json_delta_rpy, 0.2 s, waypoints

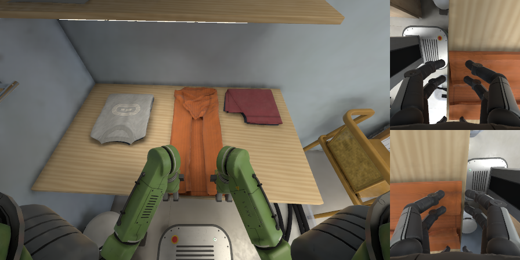R 293 -105 49, 0 0 -100, -100 1 0, 38, tips 18 -27 147, 18 27 146, -18 27 147, -18 -27 146. L 295 86 49, 0 0 -100, 100 0 0, 38, tips 18 27 146, 18 -27 147, -18 -27 147, -18 27 147. Base. Head 0 54. Camera 103 0 715, 58 0 -81, 0 -100 0

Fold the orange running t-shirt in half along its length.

{"right": {"position": {"x": -1.6, "y": 0.0, "z": -10.3}, "rotation": {"roll": 0.0, "pitch": -0.1, "yaw": 0.0}, "thumb": {"thumb_x": 0.0, "thumb_y": -0.1, "thumb_z": 0.0}, "index": {"index_x": 0.0, "index_y": 0.1, "index_z": -0.1}, "middle": {"middle_x": 0.0, "middle_y": -0.5, "middle_z": -0.1}, "ring": {"ring_x": 0.0, "ring_y": -0.1, "ring_z": -0.1}}, "left": {"position": {"x": -1.7, "y": 0.0, "z": -9.3}, "rotation": {"roll": 0.0, "pitch": -0.1, "yaw": 0.0}, "thumb": {"thumb_x": 0.0, "thumb_y": 0.1, "thumb_z": 0.0}, "index": {"index_x": 0.0, "index_y": -0.1, "index_z": -0.1}, "middle": {"middle_x": 0.0, "middle_y": -0.1, "middle_z": -0.1}, "ring": {"ring_x": 0.0, "ring_y": 0.1, "ring_z": -0.1}}, "base": {"forward": -0.2, "left": 0.0, "turn_left": 0.0}}
